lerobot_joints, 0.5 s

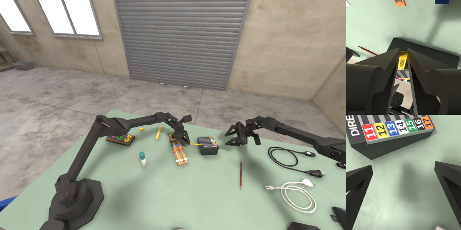R joints 20 25 91 40 56 96, 491 -196 81, 4 58 -82, 99 -10 -2, 66. L joints 35 44 67 53 63 -67, 449 18 57, -22 -71 -66, 94 3 -35, 8. Camera -76 16 680, 77 15 -63, 19 -98 0
{"right_j1.pos": 20.3, "right_j2.pos": 24.7, "right_j3.pos": 90.7, "right_j4.pos": 39.8, "right_j5.pos": 55.5, "right_j6.pos": 95.8, "right_grip.pos": 100, "left_j1.pos": 35.2, "left_j2.pos": 44.2, "left_j3.pos": 67.0, "left_j4.pos": 52.9, "left_j5.pos": 63.1, "left_j6.pos": -67.5, "left_grip.pos": 12}

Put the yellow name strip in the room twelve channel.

{"right_j1.pos": 20.3, "right_j2.pos": 24.7, "right_j3.pos": 90.7, "right_j4.pos": 39.8, "right_j5.pos": 55.5, "right_j6.pos": 95.8, "right_grip.pos": 100, "left_j1.pos": 35.8, "left_j2.pos": 43.7, "left_j3.pos": 67.8, "left_j4.pos": 52.5, "left_j5.pos": 61.3, "left_j6.pos": -65.2, "left_grip.pos": 6}
